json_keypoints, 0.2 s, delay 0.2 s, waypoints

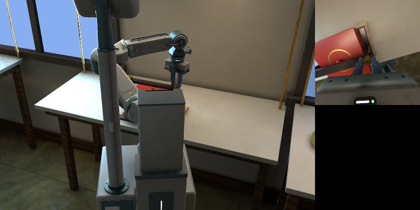R 464 -122 200, 1 1 -100, -64 -77 -1, 25. Base. Camera -1002 67 939, 86 -6 -50, -7 -100 0
{"arm": {"points": [463.2, -123.1, 319.8, 478.5, -104.8, 200.1, 449.7, -139.4, 199.6]}, "base": [0.0, 0.0, 0.000]}

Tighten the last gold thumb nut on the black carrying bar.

{"arm": {"points": [463.6, -122.3, 319.0, 475.4, -96.2, 199.2, 453.9, -146.8, 198.7]}, "base": [-0.6, 0.0, 0.000]}
